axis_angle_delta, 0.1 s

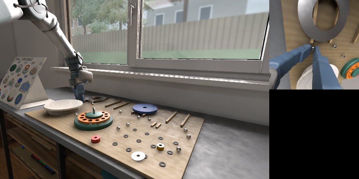R 664 114 22, -13 -27 -95, -40 -87 30, 11. Camera 14 -411 251, 94 30 -19, 31 -95 3

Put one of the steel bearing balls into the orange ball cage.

position: -0.5 -0.7 2.5; rotation: 0.92 -0.39 -0.01 0.4; gripper: 0.8
